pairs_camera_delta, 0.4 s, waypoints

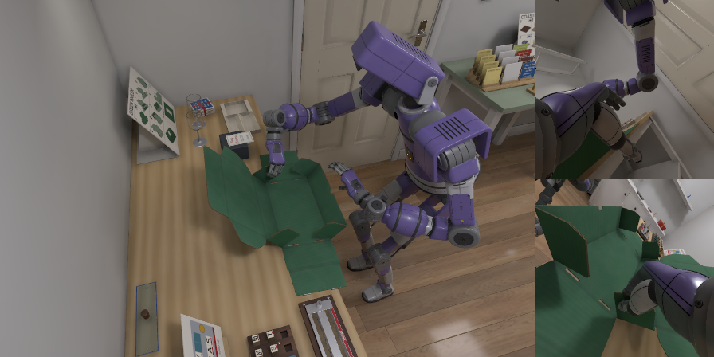R 25 -22 1370, -22 73 65, 27 68 -68, 0, tips 14 41 124, 19 53 125, 2 52 124, -12 51 121. L 290 -9 1378, -42 -13 90, 31 91 28, 90, tips 15 6 124, 21 -99 125, 4 -99 125, -12 -100 122. Base. Camera 1820, -2 -70 -71

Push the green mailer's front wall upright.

R: position x=+2 y=+1 z=+4 rotation rx=-0.4 ry=-0.9 rz=+1.6 grip=+1 thumb thumb_x=+5 thumb_y=+34 thumb_z=-18 index index_x=+1 index_y=-18 index_z=-9 middle middle_x=+2 middle_y=-10 middle_z=-5 ring ring_x=+0 ring_y=-4 ring_z=-2 | L: position x=-26 y=+2 z=+54 rotation rx=+0.1 ry=-0.5 rz=+0.2 grip=+1 thumb thumb_x=+0 thumb_y=+0 thumb_z=+0 index index_x=+0 index_y=+1 index_z=+0 middle middle_x=+0 middle_y=+0 middle_z=+0 ring ring_x=+0 ring_y=+0 ring_z=+0 | base forward=+0 left=+0 turn_left=+0.0
